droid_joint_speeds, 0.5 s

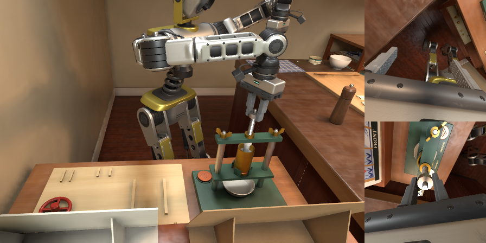R joints 108 35 -95 81 -76 98 -33, 504 -187 339, 0 0 -100, -98 19 0, 29. L joints 137 63 -103 119 -57 105 -122, 318 256 411, 0 0 -100, 0 -100 0, 110. Torso joints 432. Base. Camera 775 -802 703, -57 63 -54, 72 69 5

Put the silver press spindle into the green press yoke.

[0.10, -0.01, -0.15, 0.00, 0.09, -0.08, 1.89, 0.83, 0.00, 0.00, 0.00, -0.01, 0.00, 0.00, 0.00, 0.00, -0.002, 0.000, 0.000, 0.000]
